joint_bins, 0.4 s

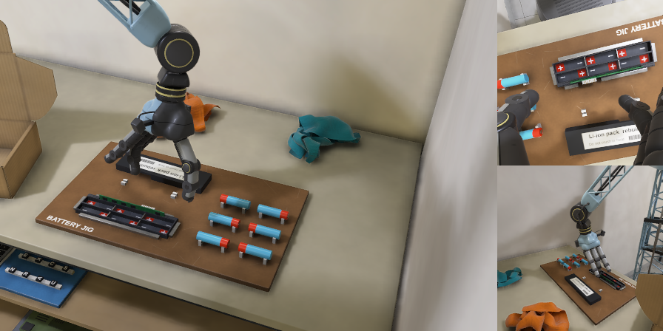R joints -17 96 -43 88 -101 -52 49, 583 -153 104, -26 7 -96, 38 92 -4, 124, tips 0 -76 176, 30 121 161, 0 71 178, -30 120 161. Torso joints 931. Camera -275 -498 839, 78 14 -61, 21 -98 4

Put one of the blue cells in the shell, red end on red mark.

133 125 126 139 157 148 169 161 128 135 128 128 128 128 128 116 128 128 128 128 128
